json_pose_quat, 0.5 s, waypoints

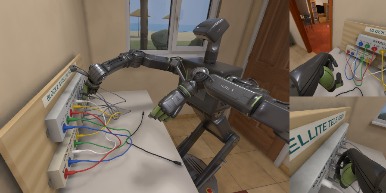R 665 -228 202, 42 -10 -90, -23 -97 0, 0, tips 17 36 105, 18 57 108, 7 45 63, -10 43 55, -22 42 51. L 451 130 258, 36 -53 -77, -82 -57 0, 10, tips 17 -29 106, 17 -65 108, 6 -44 74, -10 -40 66, -22 -39 60. Base. Camera 707 537 574, -43 -78 -45, -88 46 3
{"right": {"position": [0.665, -0.228, 0.202], "rotation": [0.028, 0.969, -0.115, 0.219], "gripper": 0.000, "thumb": [0.017, 0.036, 0.105], "index": [0.018, 0.057, 0.108], "middle": [0.007, 0.045, 0.063], "ring": [-0.010, 0.043, 0.055], "little": [-0.022, 0.042, 0.051]}, "left": {"position": [0.451, 0.130, 0.258], "rotation": [0.160, 0.832, -0.437, 0.301], "gripper": 0.010, "thumb": [0.017, -0.029, 0.106], "index": [0.017, -0.065, 0.108], "middle": [0.006, -0.044, 0.074], "ring": [-0.010, -0.040, 0.066], "little": [-0.022, -0.039, 0.060]}, "base": [0.000, 0.000, 0.000]}

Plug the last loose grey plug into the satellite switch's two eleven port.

{"right": {"position": [0.675, -0.228, 0.203], "rotation": [0.037, 0.957, -0.141, 0.252], "thumb": [0.023, 0.065, 0.083], "index": [0.025, 0.029, 0.083], "ring": [-0.011, 0.043, 0.056], "little": [-0.021, 0.042, 0.051]}}
